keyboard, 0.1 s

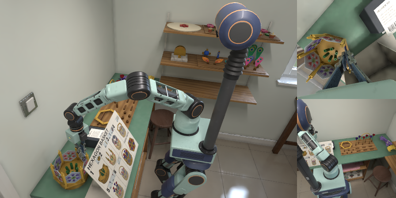R -316 846 710, 0 100 0, 56 0 83, 4. Base. Camera 970, 3 55 83, 100 -6 0

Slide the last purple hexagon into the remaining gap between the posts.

> z14
